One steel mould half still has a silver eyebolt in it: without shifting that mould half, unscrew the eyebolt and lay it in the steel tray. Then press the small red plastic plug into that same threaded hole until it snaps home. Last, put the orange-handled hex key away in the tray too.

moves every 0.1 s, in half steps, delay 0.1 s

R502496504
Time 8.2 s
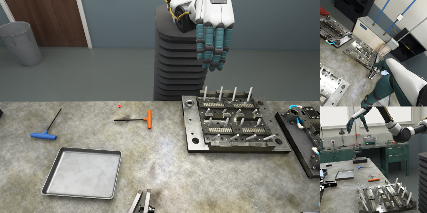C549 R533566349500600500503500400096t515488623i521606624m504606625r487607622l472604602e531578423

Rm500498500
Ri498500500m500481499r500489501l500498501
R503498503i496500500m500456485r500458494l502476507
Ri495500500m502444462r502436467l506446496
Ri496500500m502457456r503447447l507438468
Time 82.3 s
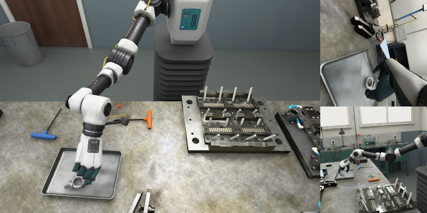C549 R445659312454586479532494406035t515512624i515581626m507544574r490540566l479539559e464628423

R506486515
hold
hold
hold
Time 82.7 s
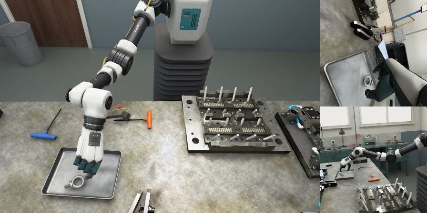C549 R446655315454586479532494406035t515512624i515581626m507544574r490540566l479539559e463630424

hold
R503494501
hold
R502494499
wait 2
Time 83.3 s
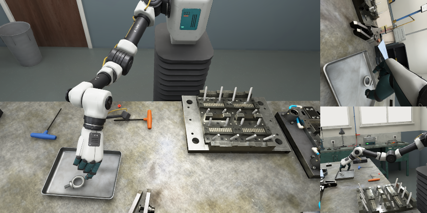C549 R446655314454586479532494406035t515512624i515581626m507544574r490540566l479539559e463630424

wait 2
Rt500497500i500504500
Rt500490501i500512500
Rt500482500i500519499
Rt500479499i500520498
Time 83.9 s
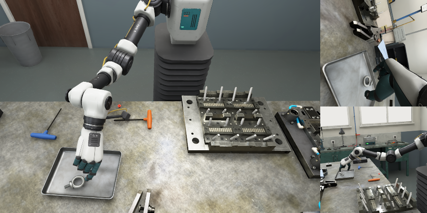C549 R446655314454586479532494406045t515506625i515589626m507544574r490540566l479539559e463630424

Rt500485498
hold
hold
hold
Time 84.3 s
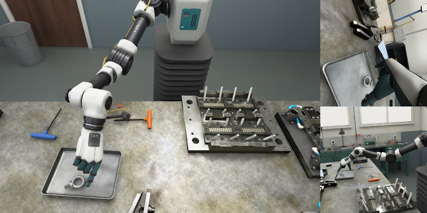C549 R446655314454586479532494406071t515488623i515605624m507544574r490540566l479539559e463630424

R505494511500494500500t500505501i500495501
R504490520502486499500t500511501i500489501
R506488534504476500500t500514501i500485500
R508484544504470500500t500512498i500486494
R512486554503464501500t500510493i500486486
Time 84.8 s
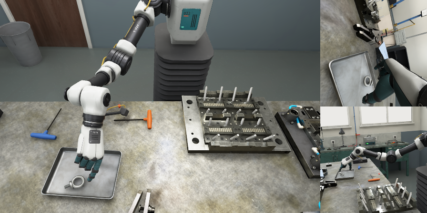C549 R446654317456587476540495408056t515498624i515595625m507544574r490540566l479539559e461631426

R514486559503460501500t500512485i501488484
R514490564503458501500t500510484i501490488
R515492567503458501500t501511488i501490495
R515496572503458501500t501512495i501490499
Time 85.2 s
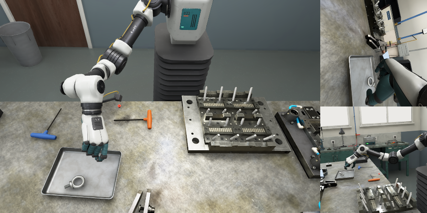C549 R449653327462587468561497421032t516513612i516577609m507544574r490540566l479539559e454636433

R516498574502458499500t501510498i501490500
R513502579502458499500t501510499i500495500
R510504582502458499500t500504499i500498499
R509508585503458497500t501507497i502489495m500500498r500501498l500501498
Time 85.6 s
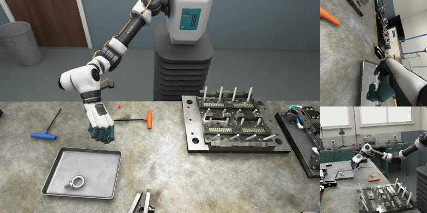C549 R452653340472587459580498440015t517525606i517566608m507544574r490540566l479539559e445639443

R509510589503458497500t500499500i500498500m500500501r500501500l500501500
R508512592503458497500t501501501i500500501l500500501
R508512592504458498500t501505499i501497499m499500500r499500500l500499500
R507512590504458498500t500501501i499502501m499500500r500499501l500499501
